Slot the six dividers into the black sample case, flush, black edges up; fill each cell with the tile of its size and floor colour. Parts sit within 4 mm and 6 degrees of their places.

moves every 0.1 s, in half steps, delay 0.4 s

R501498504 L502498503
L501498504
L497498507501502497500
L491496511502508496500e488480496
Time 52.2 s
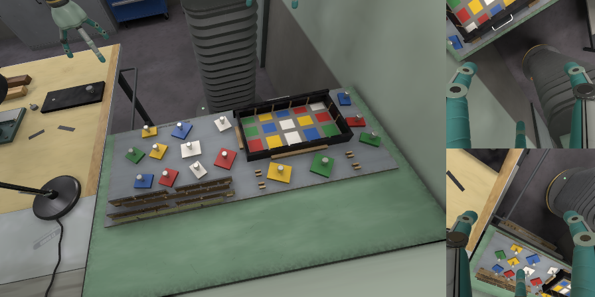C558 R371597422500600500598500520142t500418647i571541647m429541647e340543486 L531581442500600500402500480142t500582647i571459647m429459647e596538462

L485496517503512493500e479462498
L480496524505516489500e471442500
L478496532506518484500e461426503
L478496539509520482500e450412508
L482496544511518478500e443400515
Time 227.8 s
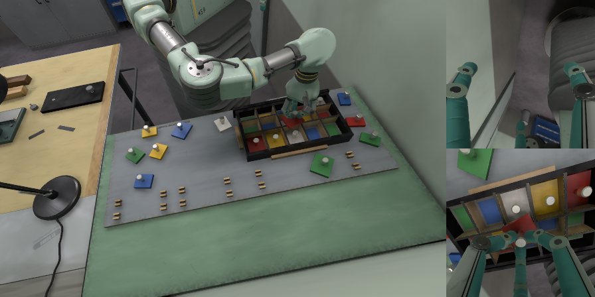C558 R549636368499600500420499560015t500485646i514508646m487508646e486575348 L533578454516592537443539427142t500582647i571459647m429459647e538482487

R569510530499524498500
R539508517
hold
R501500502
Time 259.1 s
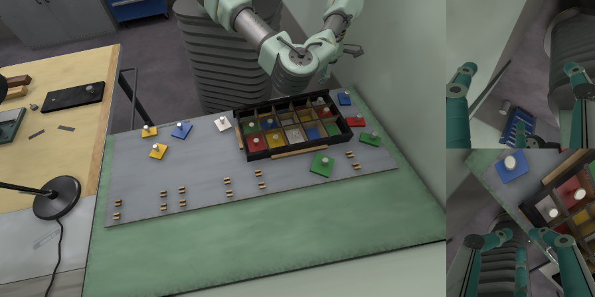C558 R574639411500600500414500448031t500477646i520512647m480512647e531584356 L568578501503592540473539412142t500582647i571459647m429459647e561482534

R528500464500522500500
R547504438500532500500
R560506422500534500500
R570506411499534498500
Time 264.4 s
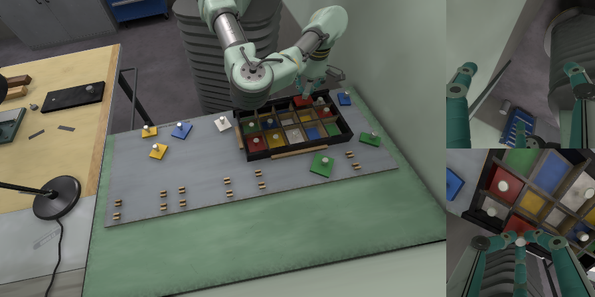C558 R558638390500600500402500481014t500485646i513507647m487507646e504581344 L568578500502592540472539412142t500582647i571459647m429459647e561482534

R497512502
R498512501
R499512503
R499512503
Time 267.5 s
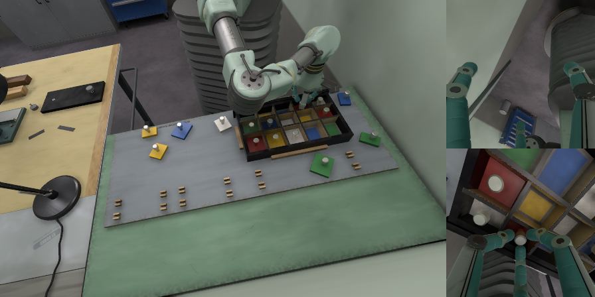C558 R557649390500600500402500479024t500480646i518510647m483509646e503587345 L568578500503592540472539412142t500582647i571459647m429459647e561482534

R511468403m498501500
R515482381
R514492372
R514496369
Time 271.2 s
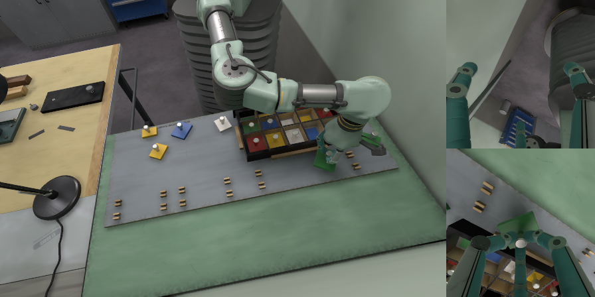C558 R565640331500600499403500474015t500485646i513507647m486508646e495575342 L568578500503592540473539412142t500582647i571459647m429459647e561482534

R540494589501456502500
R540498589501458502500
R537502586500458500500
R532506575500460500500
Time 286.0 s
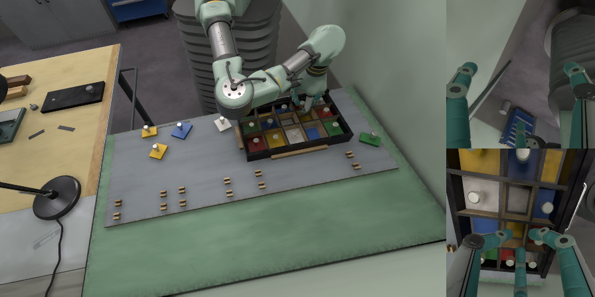C558 R561642376499600501519500598030t500477646i520512646m480511646e500591346 L568578500503592540472539412142t500582647i571459647m429459647e561482534

R626496440499484498500
R623498442498484497500e611472548
R618500443496484498500e613468558
R598506452496484498500
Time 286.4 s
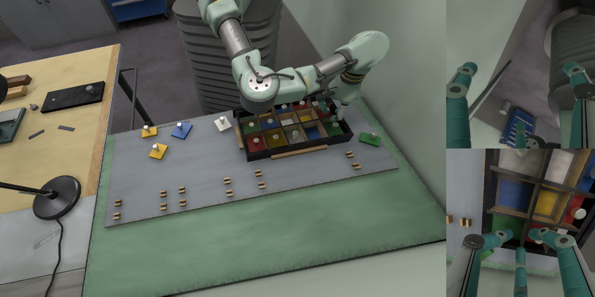C558 R582642366499600501509499600030t500477646i520512646m480512646e516589350 L568578500503592540472539412142t500582647i571459647m429459647e561482534

R573510465496486498500
R542510481
hold
hold
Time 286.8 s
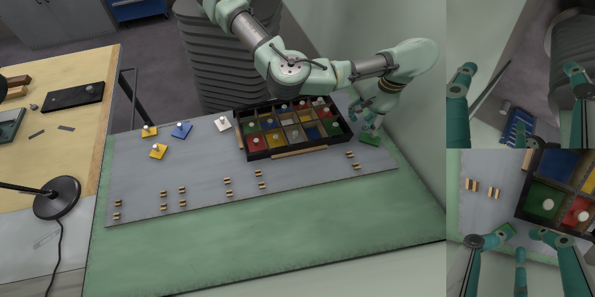C558 R603643355499600501500499600030t500477646i520512646m480512646e534584358 L568578500503592540472539412142t500582647i571459647m429459647e561482534

hold
hold
hold
R498512504
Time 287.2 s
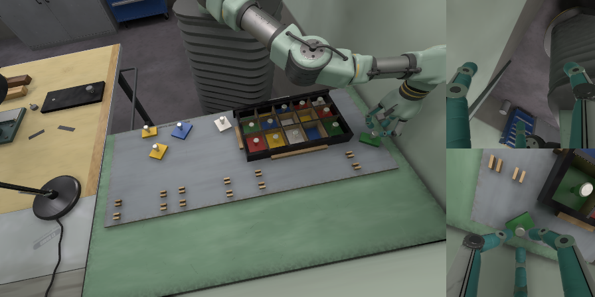C558 R610644351500600500495500600030t500477646i520512646m480512646e540583363 L568578501503592540472539412142t500582647i571459647m429459647e560482534

R497526502
R497534502
R497532502t500503500i497498500m503498500
R498522504t500504500m504498500
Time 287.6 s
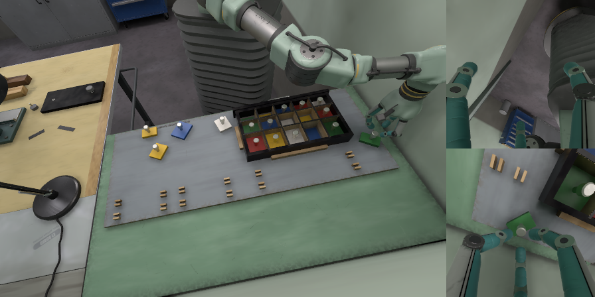C558 R610645351500600499495501600030t500477646i520512646m480512646e540584363 L568578500503592540472539412142t500582647i571459647m429459647e561482534

R498514504i496498500m504498500
Rt500504500i496498500m504498500
Rt500504500i496498500m504498500
Ri496497500m504498500
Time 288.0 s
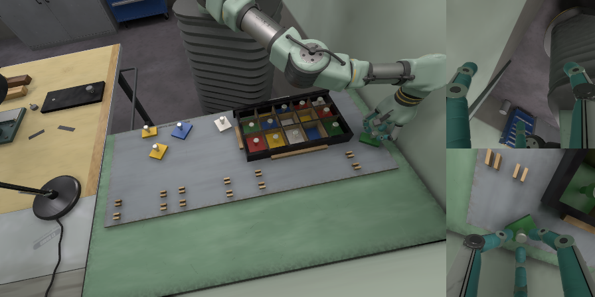C558 R610651351500600500495500600026t500479646i518511646m482510646e540587364 L568578500502592540472539412142t500582647i571459647m429459647e561482534

Rt500504500i496497500m504497500
Rt500502499i497498498m503498498
R498492501t500506497i491494495m509495495
R497474502t500511494i485491491m515492491
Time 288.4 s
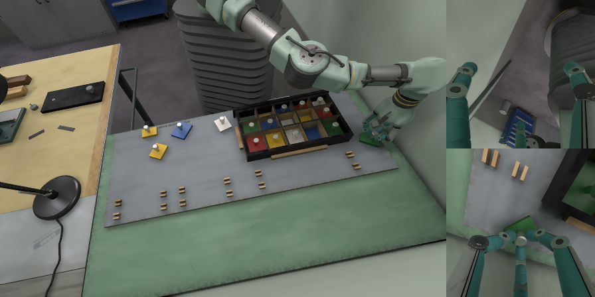C558 R610652351500600500495500600017t500483646i515509647m486508647e540587364 L568578500503592540472539412142t500582647i571459647m429459647e561482534

R497448502t500512494i484491491m515491491
R488416501
R473400499
R437414493t500509496i487493493m512493493
R400442486t500507497i490494494m510495495
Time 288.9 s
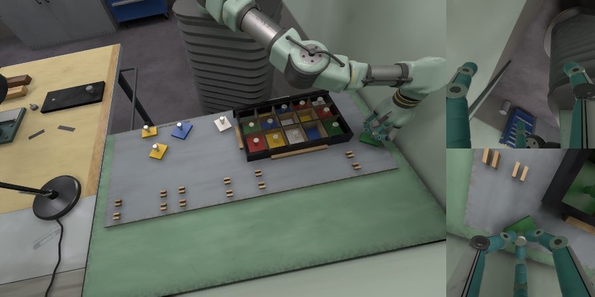C558 R610650351500600500495500600015t500484646i514508646m487507646e540586363 L568578500502592540472539412142t500582647i571459647m429459647e561482534

R377472480t500508496i489493493m511494494
R373486478503500501500t500510495i487492492m512493493
R391494483t500511495i486492492m514492492
R417496489t500511494i485491491m514492491
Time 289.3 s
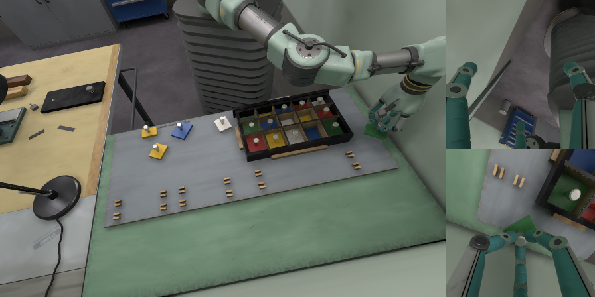C558 R604636351501600499495501600015t500484646i513508646m487507646e531579355 L568578501502592540472539412142t500582647i571459647m429459647e561482534

R452498497
hold
R492496503t500507497i490494495m509495496
hold
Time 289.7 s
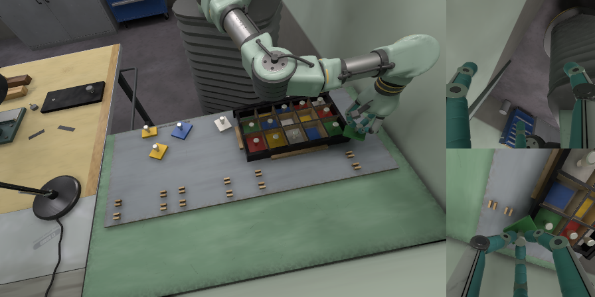C558 R585634347501600500495500600014t500484646i513508646m487507646e512579346 L568578500503592540473539412142t500582647i571459647m429459647e561482534

hold
Rm510494495
hold
B500500499
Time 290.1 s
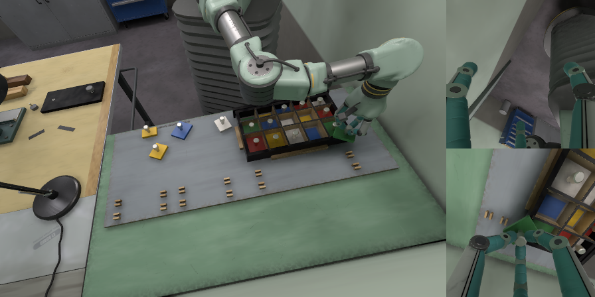C558 R581634347500600500495500600015t500484646i514508646m487507646e510579345 L568578501502592540472539412142t500582647i571459647m429459647e561482534

B499501493
B498502480
B498502465
B497503452
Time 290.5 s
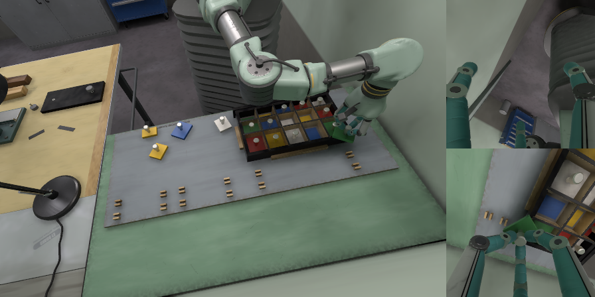C558 R580634346500600500495500600015t500484646i514508646m487507646e509579345 L568578500503592540472539412142t500582647i571459647m429459647e561482534

B495505442
B495505434
B495505429
B494506427
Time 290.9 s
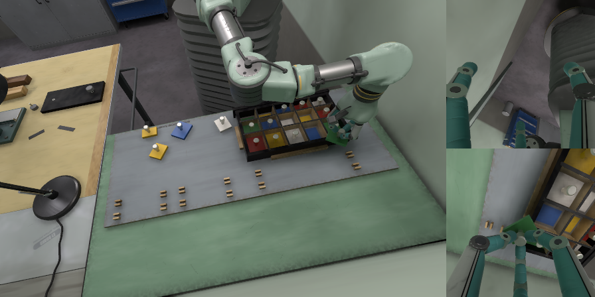C558 R569634341500600500503500600015t500484646i514508646m487507646e495579346 L568578496505592540466539414142t500582647i571459647m429459647e564482528

B494506428
B495505431
B496505438
B496504449
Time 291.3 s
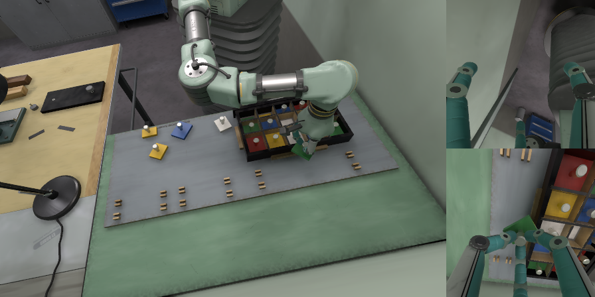C558 R537634332500600500523500597015t500484646i514508646m487507646e465579351 L567578483513592538449539423142t500582647i571459647m429459647e570482516

B497503461
B498502474
B499501488
hold
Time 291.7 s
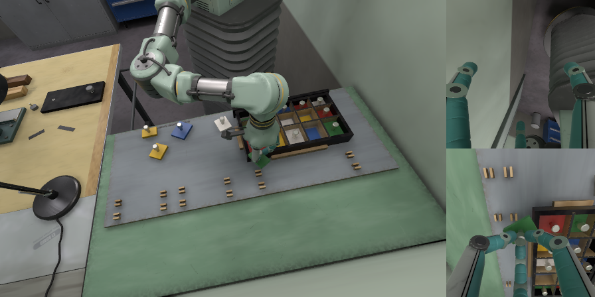C558 R505634329501600500541500591015t500484646i514508646m487507646e439579361 L564578471521592534435539435142t500582647i571459647m429459647e573482503

hold
hold
hold
hold
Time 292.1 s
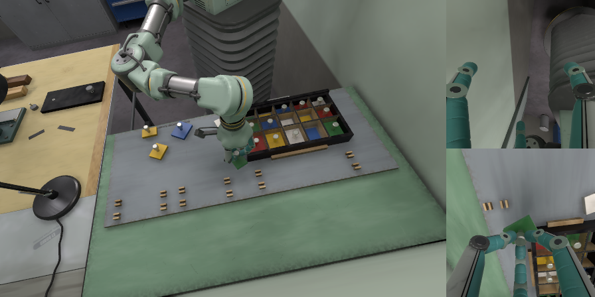C558 R494634329501600500547500588015t500484646i514508646m487507646e433579365 L563578468523592533431539439142t500582647i571459647m429459647e574482500

R504496524500484500500
R509496545500470500500
R513496564500458500500
R514496573500454500500
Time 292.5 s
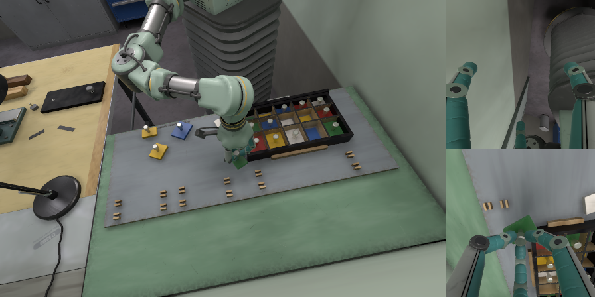C558 R494634329501600500547500588015t500484646i514508646m487507646e433579365 L563578468523592533431539439142t500582647i571459647m429459647e574482500

R516498576500454500500
R517498578500454500500
R516498576500454500500
R514496577500454500500
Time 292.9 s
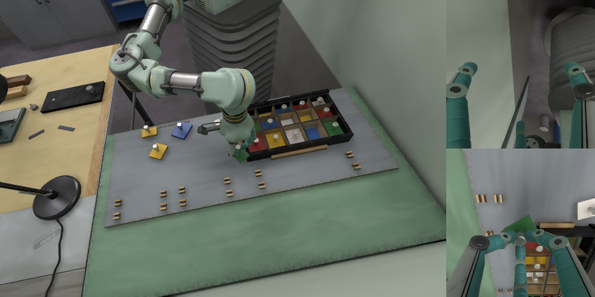C558 R496634337501600500528500596015t500484646i514508646m487507646e431579365 L563578468523592533431539439142t500582647i571459647m429459647e574482500

R514496577500454500500
R516496579500454500500
R516496579500454500500
R516496579500454500500
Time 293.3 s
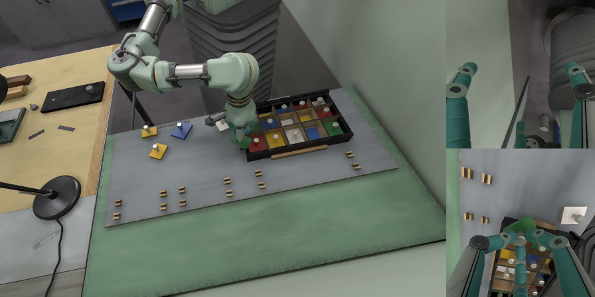C558 R499634350501600500502500600015t500484646i514508646m487507646e430579365 L563578468523592533431539439142t500582647i571459647m429459647e574482500

R516496576500452500500
R516498576500452500500
R516500576501454502500
R515504575501454502500
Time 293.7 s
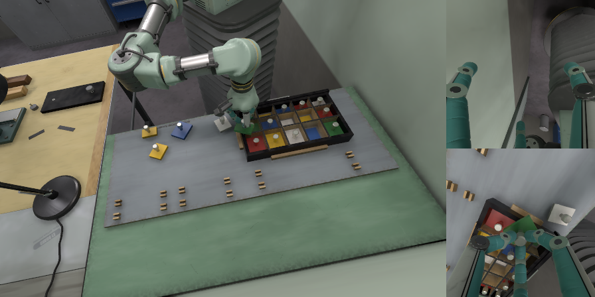C558 R502634363501600499475501597015t500484646i514508646m487507646e431579365 L563578468523592533431539439142t500582647i571459647m429459647e574482500

R513510564500456500500
R510518549500460500500
R504516531500474500500
hold
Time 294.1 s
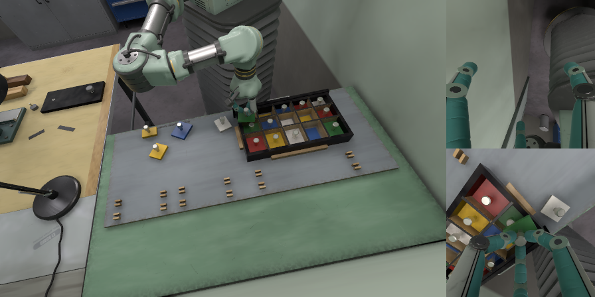C558 R504634375500600500450500586015t500484646i514508646m487507646e435579364 L563578468523592533431539439142t500582647i571459647m429459647e574482500

hold
hold
hold
R501500502
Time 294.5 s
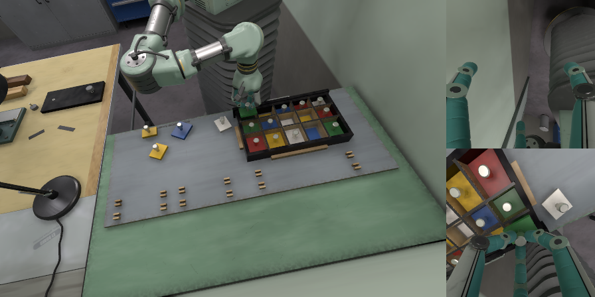C558 R506637381500600500435500576015t500484646i514508646m487507646e438581364 L563578468523592533431539439142t500582647i571459647m429459647e574482500

R501504502502502499500
R501508502502504499500
R501510502t500508496m509494495
R501512502
R499512503
R501512504
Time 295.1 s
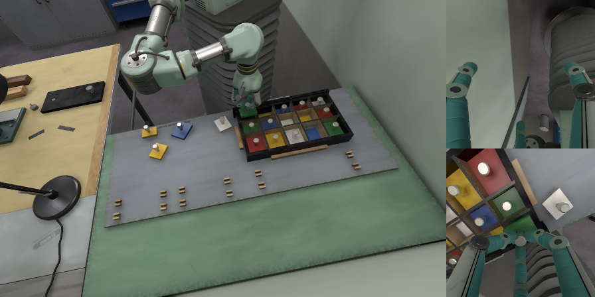C558 R506638381500600500435500576015t500484646i514508646m487507646e437581364 L563578468523592533431539439142t500582647i571459647m429459647e574482500

R501512504
R501512504
R499512503
R499512503
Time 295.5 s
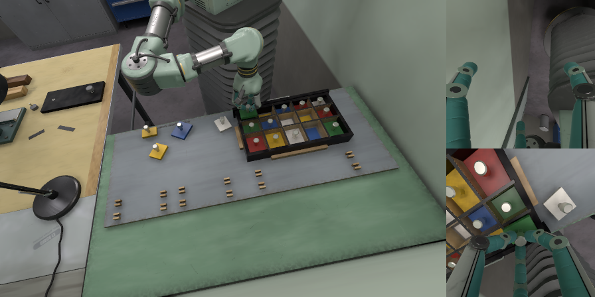C558 R506640381501600501436500577015t500484646i514508646m487507646e437583364 L563578468523592533431539439142t500582647i571459647m429459647e574482500

R501512502
R501512502
R501510502
R499510503
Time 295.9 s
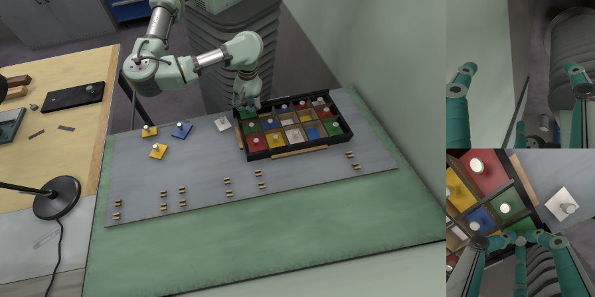C558 R506643381501600501436500577015t500484646i514508646m487507646e437584365 L563578468523592533431539439142t500582647i571459647m429459647e574482500

R499512503
R499512503
R499512503
R499510503
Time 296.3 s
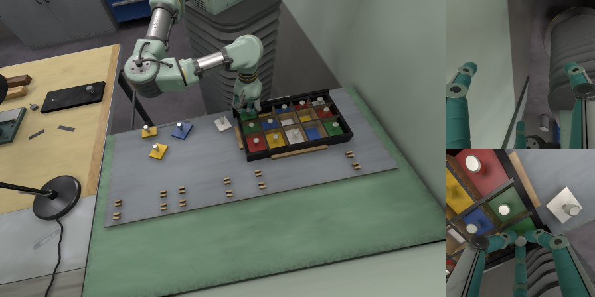C558 R506645381501600501436500577015t500484646i514508646m487507646e437585365 L563578468523592533431539439142t500582647i571459647m429459647e574482500

R499508503
R501506502
hold
hold
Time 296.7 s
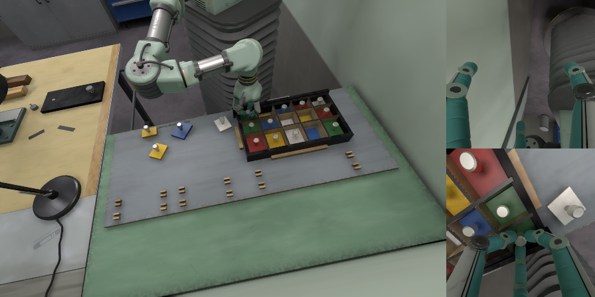C558 R506648381501600501436500577015t500484646i514508646m487507646e437587365 L563578468523592533431539439142t500582647i571459647m429459647e574482500

hold
hold
Rt500504499i495497498m504497498
Rt500499500i501500500m499500500
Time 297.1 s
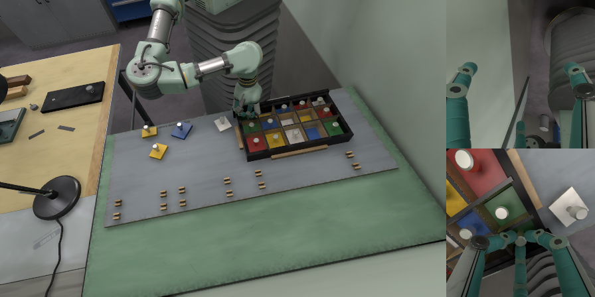C558 R506649381501600501436500577015t500484646i514508646m487507646e437587366 L563578468523592533431539439142t500582647i571459647m429459647e574482500

Rt500498500i501501500m499501500
Rt500497500i502501500m498501500
Ri502501500m498501500
Rm498501500
Ri502501500m497502500
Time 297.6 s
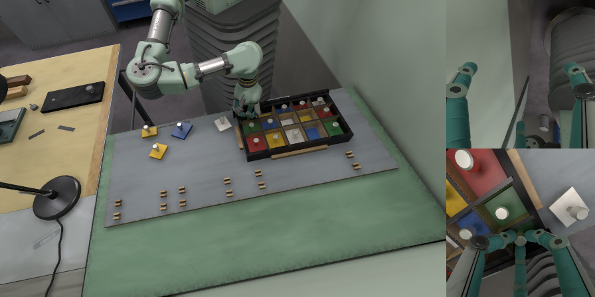C558 R506649381501600501436500577018t500482646i515508647m486508647e437587366 L563578468523592533431539439142t500582647i571459647m429459647e574482500

Rt500499500i502501500
R492484503
R480462502m499501500
R447454497t500497500i502502500m498502500
R411460494498502501500m498502500
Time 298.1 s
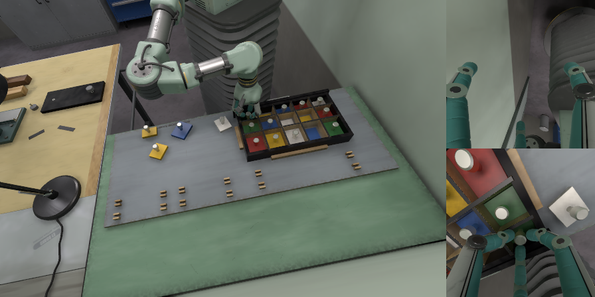C558 R506649381501600501436500577024t500480646i517510647m483510646e437587366 L563578468523592533431539439142t500582647i571459647m429459647e574482500

R379476491
R364488489
R358494488
R358496488500502500500
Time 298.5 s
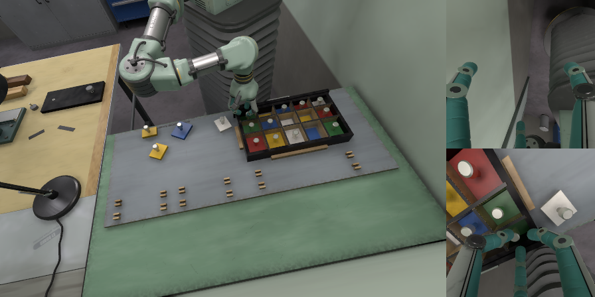C558 R499644380501600500437500577029t500478646i519511647m481511646e429583367 L563578468523592533431539439142t500582647i571459647m429459647e574482500

R358496488
R358496488
R358498488
R362500490501502502500
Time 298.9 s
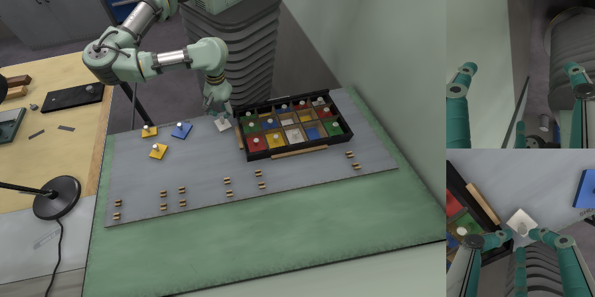C558 R475643378501600500437500578030t500477646i520512647m480512646e406576376 L562578468523592533431539439142t500582647i571459647m429459647e574482500

R382508491
R409514492
R443516495498502501500
R470510499
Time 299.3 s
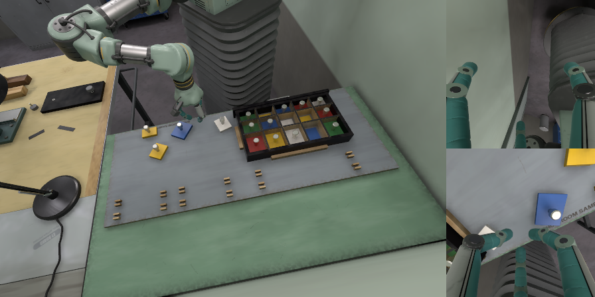C558 R452643376501600500438500578030t500477646i520512647m480512646e386565392 L563578468523592533431539439142t500582647i571459647m429459647e574482500

hold
hold
hold
hold
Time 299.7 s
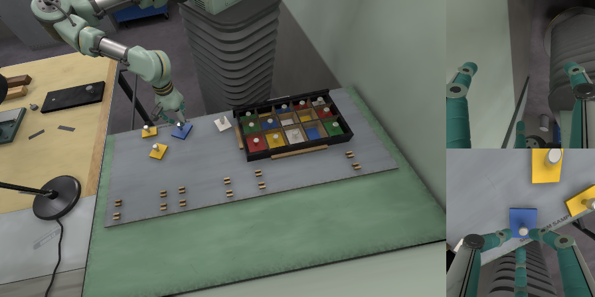C558 R440645375500600500439500579030t500477646i520512647m480512646e380559400 L563578468523592533431539439142t500582647i571459647m429459647e574482500

hold
R502510503
R502522503
R502532503
R501530502t500503500i496498500m503498500
R499524503t500504500i496497500m504497500
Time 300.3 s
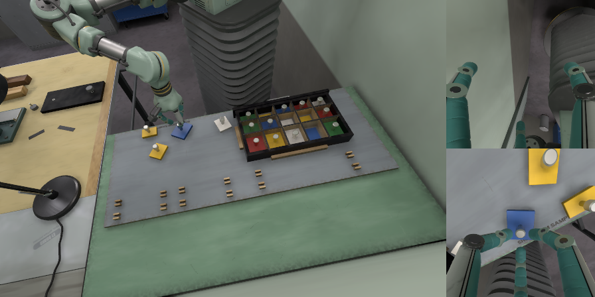C558 R439646375500600500439500579030t500477646i520512647m480512646e380559400 L563578468523592533431539439142t500582647i571459647m429459647e574482500

R499514503t500504500i496497500
Rt500504500i496497500m504497500
Rt500504500i495497500m504498500
R501498502t500504500m504498500
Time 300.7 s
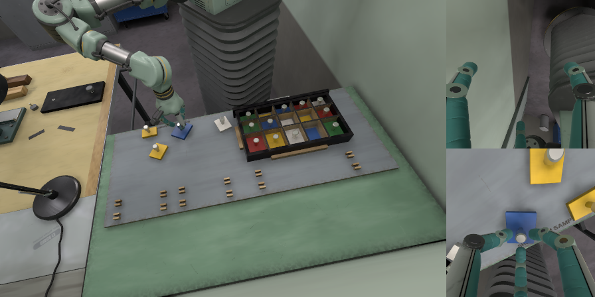C558 R439651375500600500439500579028t500478646i518511647m481511647e381561398 L563578468523592533431539439142t500582647i571459647m429459647e574482500

Rt500502501i499500500m502499500
Rt500504498i493496496m506497497
R501494502t500508495i487492492m512493493
R499474503
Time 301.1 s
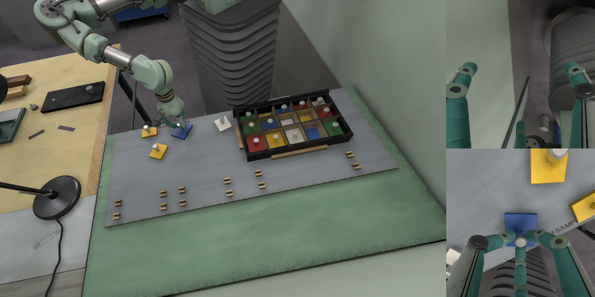C558 R439652375500600500439500579018t500483646i514508647m485508647e381561398 L563578468523592533431539439142t500582647i571459647m429459647e574482500

R502448503i488493494
R514420503500496500500i489494494
R533406499500492500500
R570422496500488500500t500508497i488494494m512494494
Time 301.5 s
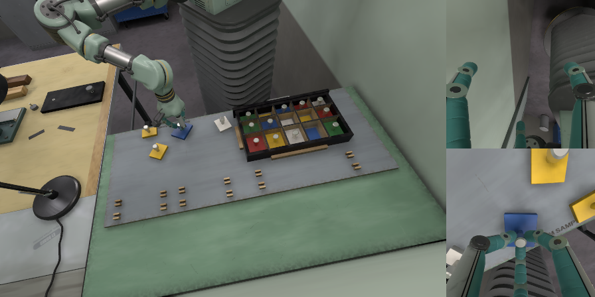C558 R439652375500600500439500579015t500484646i513507646m486507646e381561398 L563578468523592533431539439142t500582647i571459647m429459647e574482500

R602450490500486500500t500510496i486493493m513493493
R627478488500484500500t500511495i485492491m515492491
R636490486500484500500i484491491m516492491
R639494487500482500500e617564402
